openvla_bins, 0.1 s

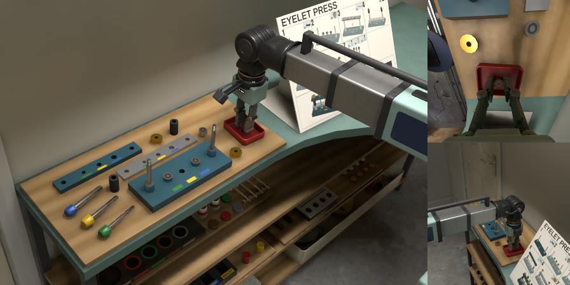R 77 -48 1268, -7 75 66, -67 -53 53, 19. Camera 842, 7 -75 -66

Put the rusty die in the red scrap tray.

128 128 128 128 128 128 84
